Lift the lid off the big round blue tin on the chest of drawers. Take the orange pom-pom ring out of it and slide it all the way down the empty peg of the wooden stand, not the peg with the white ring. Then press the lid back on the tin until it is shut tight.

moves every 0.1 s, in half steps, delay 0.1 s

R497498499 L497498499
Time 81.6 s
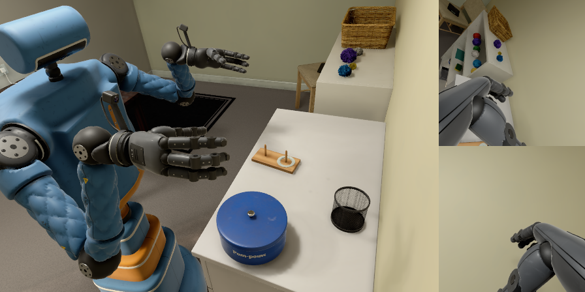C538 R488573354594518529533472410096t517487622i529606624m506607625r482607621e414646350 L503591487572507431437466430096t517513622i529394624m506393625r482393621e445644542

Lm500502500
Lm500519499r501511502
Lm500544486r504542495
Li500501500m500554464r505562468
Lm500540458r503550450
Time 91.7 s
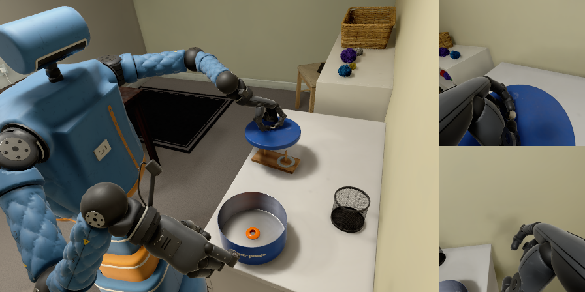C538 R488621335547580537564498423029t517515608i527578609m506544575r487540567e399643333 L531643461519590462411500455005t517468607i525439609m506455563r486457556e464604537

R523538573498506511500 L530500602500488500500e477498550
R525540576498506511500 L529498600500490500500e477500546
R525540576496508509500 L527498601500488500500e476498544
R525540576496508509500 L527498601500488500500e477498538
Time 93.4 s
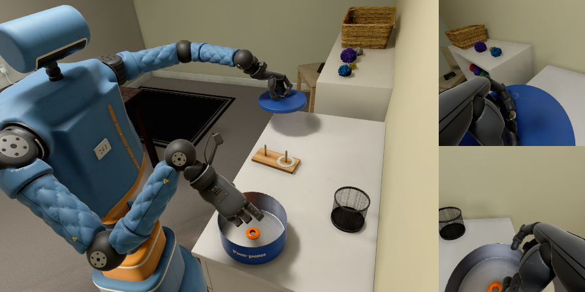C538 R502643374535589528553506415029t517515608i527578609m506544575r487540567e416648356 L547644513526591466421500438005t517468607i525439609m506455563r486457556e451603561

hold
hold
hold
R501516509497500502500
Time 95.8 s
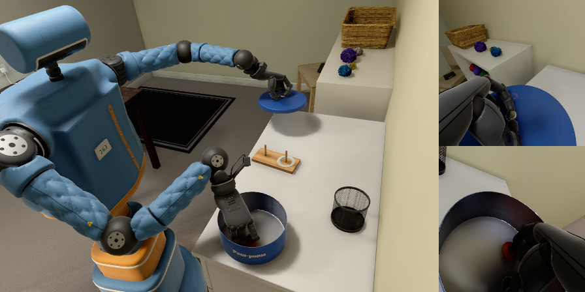C538 R497672379498600506537507407029t517515608i527578609m506544575r487540567e422645362 L547644513526591466421500438005t518469608i525439609m506455563r486457556e451603561

R511510510
R522502519
R528498522500500500500 L497496499
R526494519
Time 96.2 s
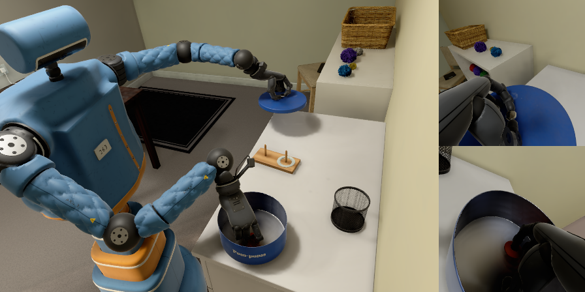C538 R501674382497600506537507407029t517515608i527578609m506544575r487540567e424644365 L547644513526591466421500438005t518469608i525439609m506455563r486457556e451603561

R515482509
R503470498501500497500
R500474486504500488500
R502488477506500480500
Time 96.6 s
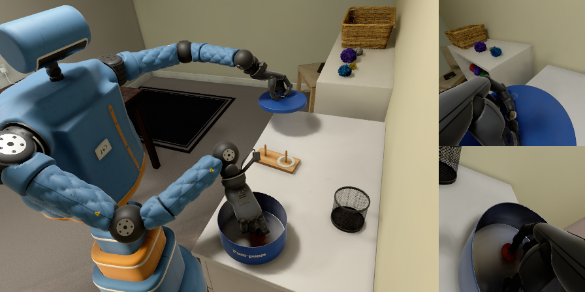C538 R505670383501600507537506407029t517515608i527578609m506544575r487540567e427641367 L547644513526591466421500439005t518469608i525439609m506455563r486457556e451603561

R504496473507500477500
R506498472505502475500
R507498477504502481500
R502498485503500486500
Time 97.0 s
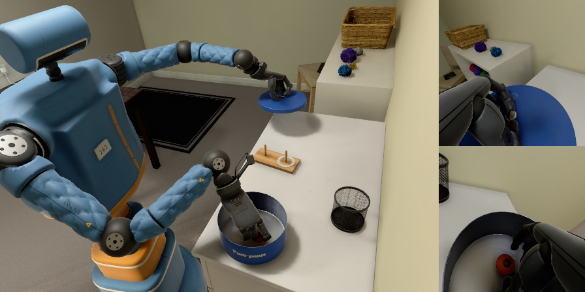C538 R507669377517598511537504407029t517515608i527578609m506544575r487540567e421645361 L547644513526591466421500438005t518469608i525439609m506455563r486457556e451603561

R499498491502500492500
hold
hold
hold
R500508500
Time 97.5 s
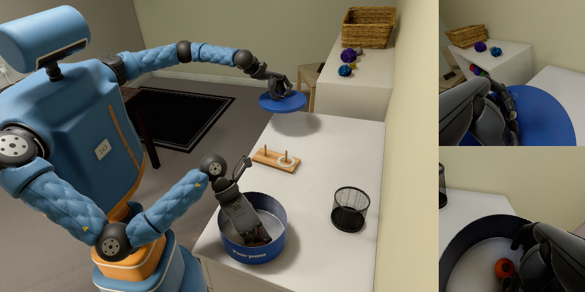C538 R507670376521597512537503407029t517515608i527578609m506544575r487540567e420646360 L547644513526591466421500438005t518469608i525439609m506455563r486457556e451603561

R501520502
R498524501
R497522499
R497516499
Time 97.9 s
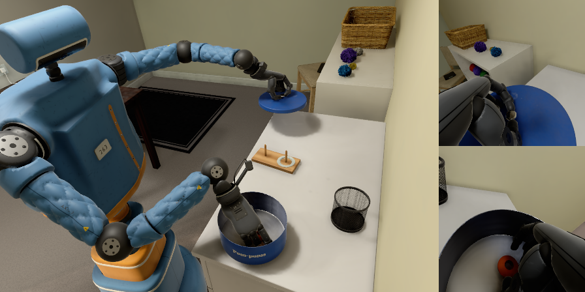C538 R508674377521597512537503407029t517515608i527578609m506544575r487540567e419648361 L547644513526591466421500438005t518469608i525439609m506455563r486457556e451603561

R497512499
hold
hold
Rt500503499i500497500
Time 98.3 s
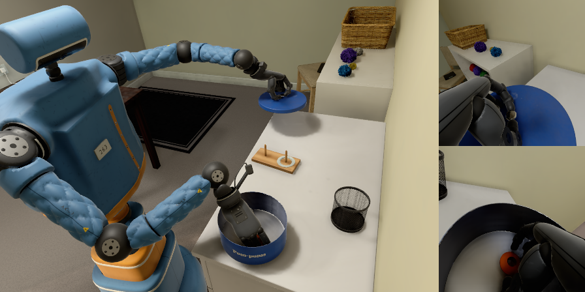C538 R508676377521597512537503407029t517515608i527578609m506544575r487540567e419648361 L547644513526591466421500438005t518469608i525439609m506455563r486457556e451603561

Rt500505500i500495500
Rt500505500
Rt500504500i500495500
Rt500503500i500495500
Rt500498500i500500501
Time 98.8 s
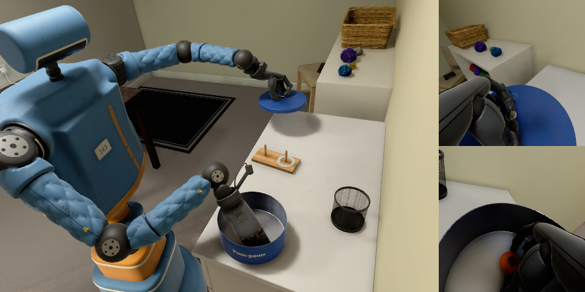C538 R508676377521597512537503407022t517520608i526572609m506544575r487540567e419648361 L547644513526591466421500438005t518469608i525439609m506455563r486457556e451603561

Rt500500499i500499499m500500499r500500499
Rt500502499i500498499m500500497r500500497
hold
Rt500504500i500497500m500500497r500500497 Lt501491496
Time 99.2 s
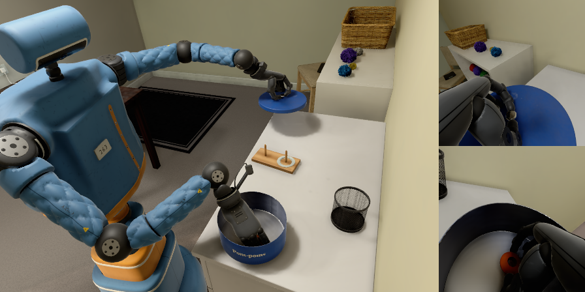C538 R508676377521597512537503407021t517520607i526571608m506544573r487540564e418648361 L547644513526591466421500438005t518469608i525439609m506455563r486457556e451603561

Ri500496500m500500497r500500497
Ri500496499m500500497r500500497
Rt501504499i500496499m500500497r500500497
Rm500500497
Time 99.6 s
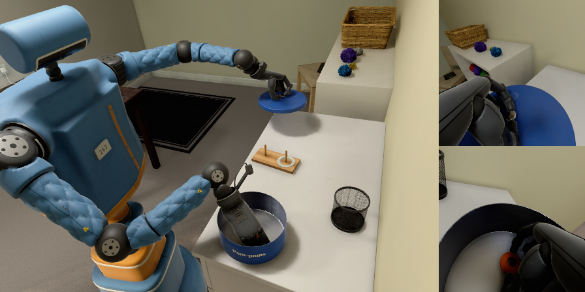C538 R508676377521597512537503407020t517521607i526570609m506544569r487540561e419648361 L547644513526591466421500438005t517468607i525439609m506455563r486457556e451603561

R497492499
R497484499m500500497r500501499
R497474499e510488494
R497464499
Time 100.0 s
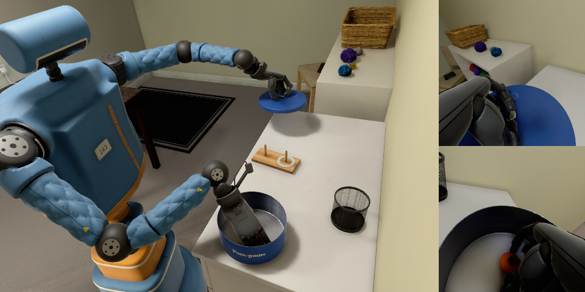C538 R508673377521597512537503407019t517522607i526571609m506544565r487541559e419647361 L547644513526591466421500438005t517468607i525439609m506455563r486457556e451603561

R498444497i500495499r500501499
R497424499
R499416506
R500418512500498500500
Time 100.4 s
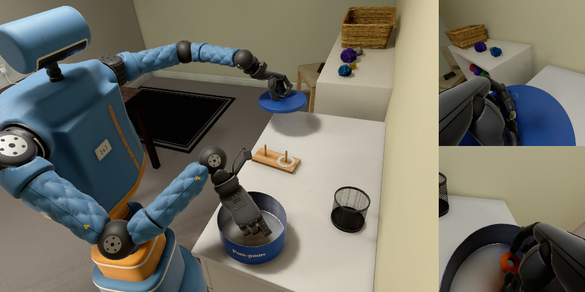C538 R508659377521597512537503407019t517522607i526570609m506544565r487542558e424642360 L547643513526591466421500438005t517468607i525439609m506455563r486457556e451603561

R503432531502490499500
R507448552503480498500e524470515
R512468571503472498500e523464507
R514486586503468498500e524458501
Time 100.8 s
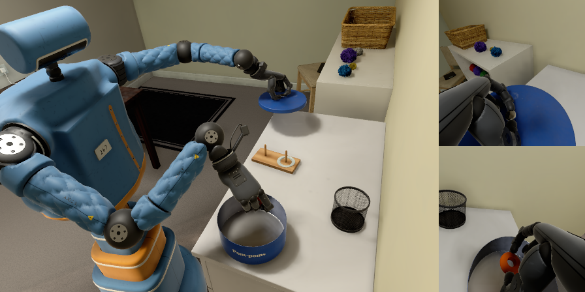C538 R510648389520597516550504413019t517522607i526570609m506544565r487542558e429635362 L547643513526590466421500438005t517468607i525439609m506455563r486457556e451603561

R515498595503466498500e524456504
R516500596503464498500e524458511
R516500596506464498500e522472526
R515500597506466498500e519486540
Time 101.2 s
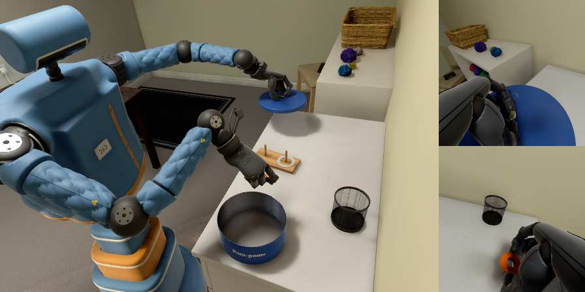C538 R514648410516596523571505430019t517522607i526570609m506544565r487542558e434627365 L547644513526591466421500438005t517468607i525439609m506455563r486457556e451603561

R516498599505466497500e518490550
R518500598505464497500e516490554
R518500598505464497500e514488555
R518498598505466497500e513484558
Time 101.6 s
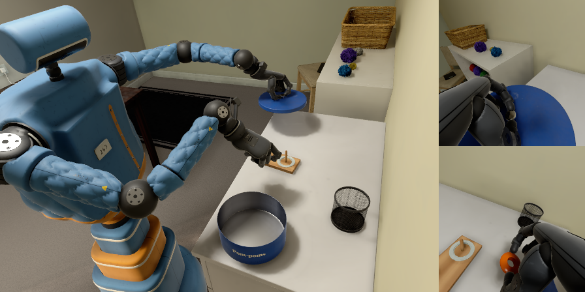C538 R519648433510595530587506451019t517522607i526570609m506544565r487542558e438624377 L547643513526590466421500438005t517468607i525439609m506455563r486457556e451603561

R518498598505466497500e516468554
R516500596505466497500e517452549
R514504586505468497500e514450548
R512510571505474497500e510460548
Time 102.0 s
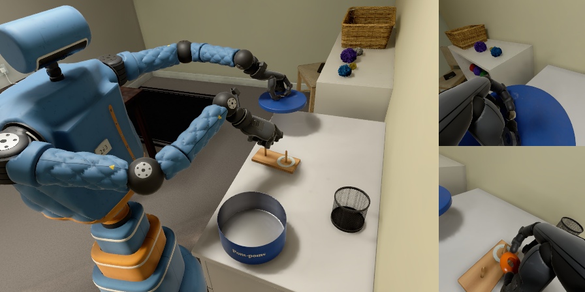C538 R523649454503594534597506475019t517522607i526570609m506544565r487542558e441615388 L547644513526591466421500438005t517468607i525439609m506455563r486457556e451603561

R507514545503484498500e504474536
R503518519502492499500e501488521
R500512504e499494510
R497500499
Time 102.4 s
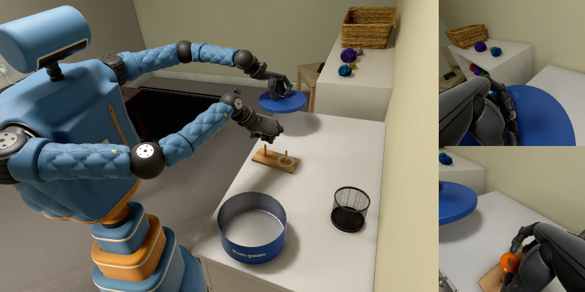C538 R524653461501593536598506484019t517522607i526570609m506544565r487542558e442611393 L547644513526591466421500438005t517468607i525439609m506455563r486457556e451603561

hold
hold
R496506498493500497500
R494514499485500495500t500503500i500495498e500492519
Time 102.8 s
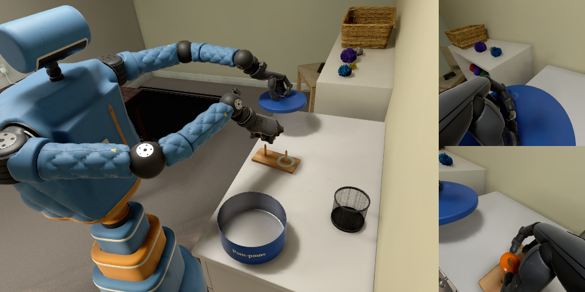C538 R524654461502594534599504483019t517522607i526570609m506544565r487542558e442611393 L547644513526591466421500438005t517468607i525439609m506455563r486457556e451603561

R493516500481500496500e501484523 Lt503491496
R494514499480500494500e498490527
R494514499485500495500t500502499i500496498e498498523
R496514498i500497499m500500501r500500501
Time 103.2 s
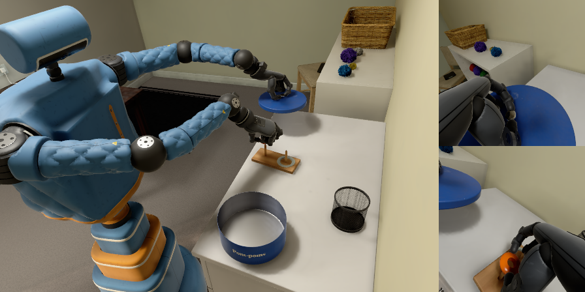C538 R524658461505598521599499483019t517521608i526570609m506544565r487542558e442609397 L547644513526590466421500438005t517468607i525439609m506455563r486457556e451603561

R498514497497500499500t500501499m500500502r500500502
R496516498m500500503
R494518499r500499502
R496520498
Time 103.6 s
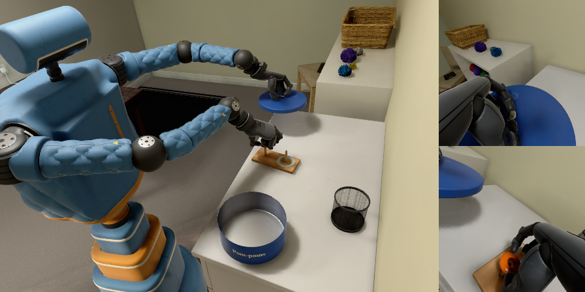C538 R524662461505598519599498483019t517521608i526570609m506544568r487542560e442611398 L547644513526591466421500438005t517468607i525439609m506455563r486457556e451603561

R496526498
R496532498
R496532498
R496528498
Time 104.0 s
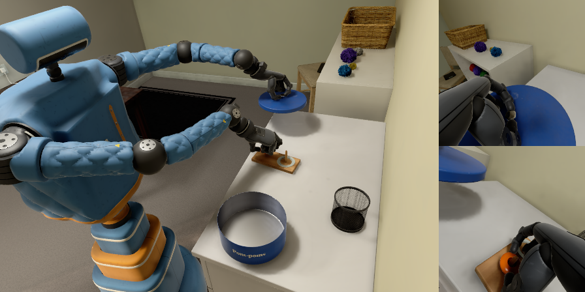C538 R524669461505598519599499483019t517521608i526570609m506544568r487541561e441615400 L547644513526591466421500438005t517468607i525439609m506455563r486457556e451603561

R496520498
R496514498
hold
R494500499
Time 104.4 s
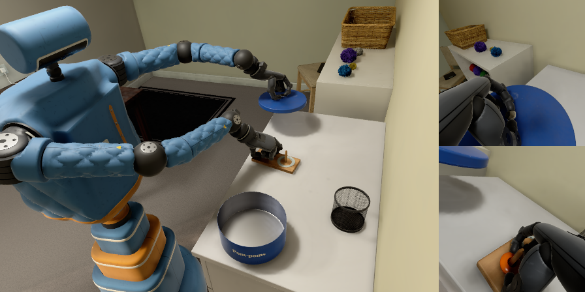C538 R524673461505598519599498483019t517521608i526570609m506544568r487541561e440617401 L547644513526591466421500438005t517468607i525439609m506455563r486457556e451603561

R496498498
hold
Ri500498499
Ri500499500
Rt500499500i500501500
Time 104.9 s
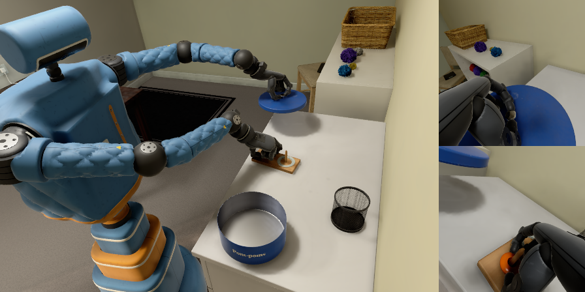C538 R524673461505598519599498483019t517521608i526570609m506544568r487541561e440617401 L547644513526591466421500438005t517468607i525439609m506455563r486457556e451603561

Rt500498500i500501500
Rt500497500i500502500
Rt500497500i500503500
Rt500495501i500506500m500500501r500500501
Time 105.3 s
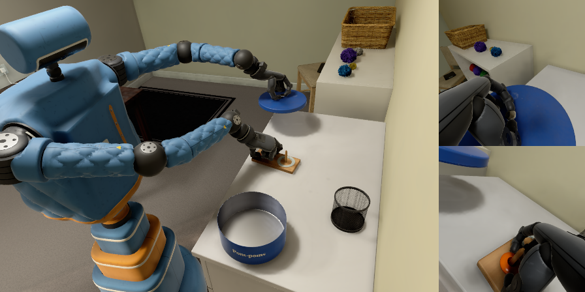C538 R524673461505598519599498483023t517519607i526572609m506544568r487541561e440617401 L547644513526591466421500438005t517468607i525439609m506455563r486457556e451603561

Rm500500504r500499503
Rm500500505r500499504
Rt501499500m500500504r500500504
R496492498m500500503
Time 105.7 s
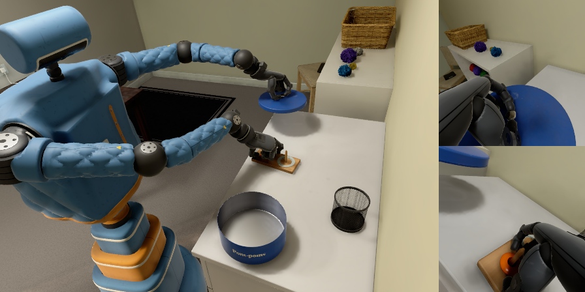C538 R524673461505598519599498483029t517515608i527578609m506544572r487540564e440617401 L547644513526591466421500438005t517468607i525439609m506455563r486457556e451603561

R496472498
R496446498r500500501 L496496493
R496428498e508462490 L490496473500502500500
R495420496e508458490 L481496448500504500500
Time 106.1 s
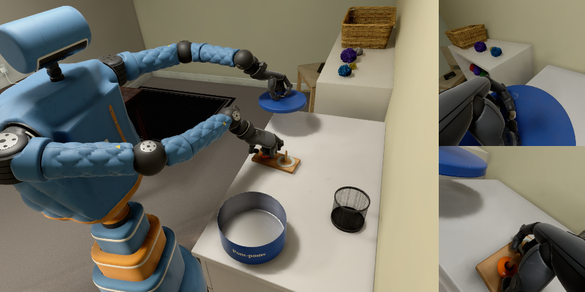C538 R524666461505598520599498483029t518515608i527578609m506544575r487540566e442612399 L547644512526591466421499439005t517468607i525439609m506455563r486457556e452603560

R491422482502502499500e510462475 L474496422500508500500
R486426466503506498500e509464454 L468496406500510500500
R477442439505514497500e506470425 L468496397500512500500
R468458413508520495500 L468496397498512501500
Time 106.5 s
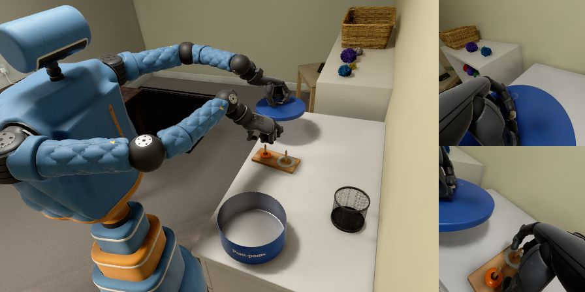C538 R522650456507598521598497480029t518515608i527578609m506544575r487540567e443604387 L542644494523590464417499444005t517468607i525439609m506455563r486457556e456603554

R462470401510524494500 L468496397498512501500e526500455
R461472399510526494500 L468494397500510500500e525500451
R461476399508524495500 L466494398500510500500e525504446
R464480399508522495500 L467498400498512501500e524502444
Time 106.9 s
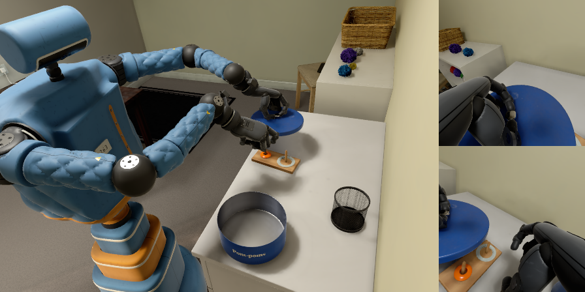C538 R515643435517595526592494462029t518515608i527578609m506544575r487540567e439604363 L535643472520590462413499451005t517468607i525439609m506455563r486457556e462604543

R464482399508522495500 L467496400498512501500e524500437
R463484398508522495500 L466496398500512500500e522502431
R462486396508522495500 L466494398499510498500t503491497e520504428
R463488398508522495500 L467496400499510498500e516504425
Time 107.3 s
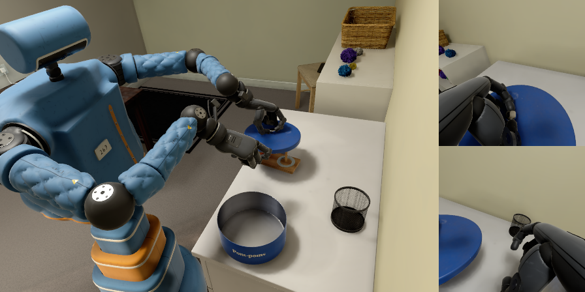C538 R508639413526592528584493446029t518515608i527578609m506544575r487540567e430605344 L527643449516590460409498459005t517468607i525439609m506455563r486457556e466604529

R464486399508524495500 L469496399498512501500e513502423
R462484401508524495500 L468496402498512501500e510498420
R464486402508522495500 L468498402500510500500
R464484402508522495500 L468500402500510500500
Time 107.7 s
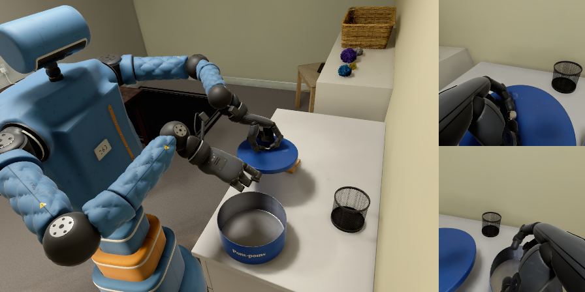C538 R500636390536589529573493432029t518515608i527578609m506544575r487540567e416605328 L520643427512590458406497467005t518469607i525439609m506455563r486457556e468604512

R462484401508524495500 L467500400497512499500
R464486402507524496500e431494452 L466502403497512499500e492500417
R465484404506522494500e429490455 L466504403498512501500e486498414
R465484404507522493500e426490459 L469504403497510499500e479502411
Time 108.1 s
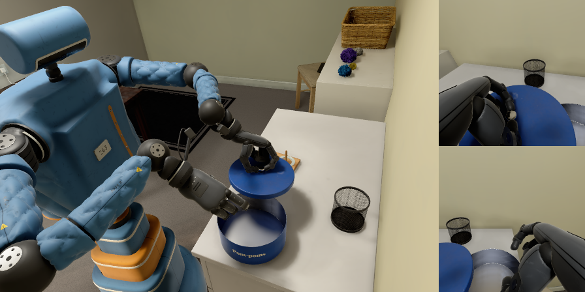C538 R492634368544585527559495420029t518515608i527578609m506544575r487540567e400604317 L513644404508590457403497475005t518469607i525439609m506455563r486457556e466604493

R464486402510522494500 L471506410499510498500e475504416
R465484404508524495500 L473504420499510498500e474504422
R467484412507522496500 L478502440498506501500e476502440
R469486422506520494500 L485500462498504501500e480500458
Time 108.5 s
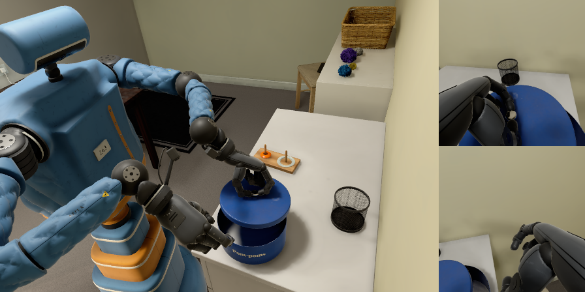C538 R485630346553581524544498410029t518515608i527578609m506544575r487540567e383602310 L507646384505590456402497482005t518469607i525439609m506455563r486457556e460605477

R477488441506516494500 L492498484
R484490460503510498500 L496496498499502498500
R493496481
hold
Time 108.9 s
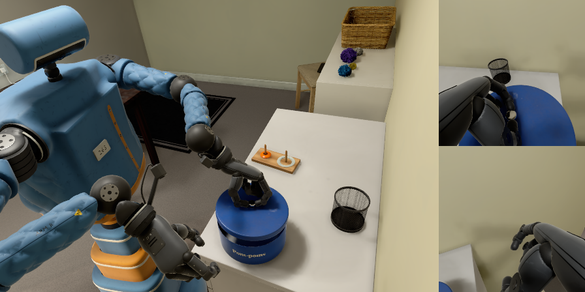C538 R480629333558579522535500406029t518515608i527578609m506544575r487540567e376601309 L506647380504589455401497484005t518469607i525439609m506455563r486457556e459605475

hold
R497496502
hold
R498496504
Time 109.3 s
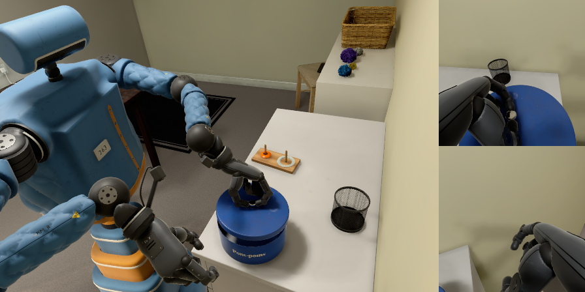C538 R480629333557579521535500406029t518515608i527578609m506544575r487540567e376601309 L506647380504589455401497484005t518469607i525439609m506455563r486457556e459605475

R499496506
R499496510
L498496504
hold
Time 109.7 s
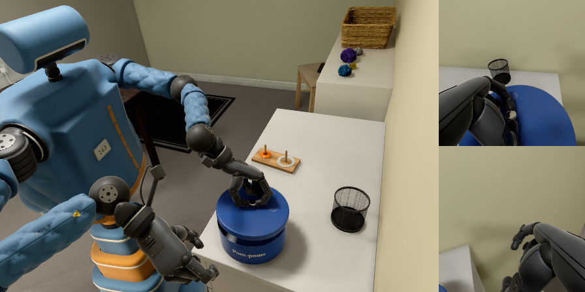C538 R481629334557579522535500406029t518515608i527578609m506544575r487540567e376601309 L506647380504589455401497484005t518469607i525439609m506455563r486457556e459605475

hold
L498508504
L498520504502500499500
L495520503
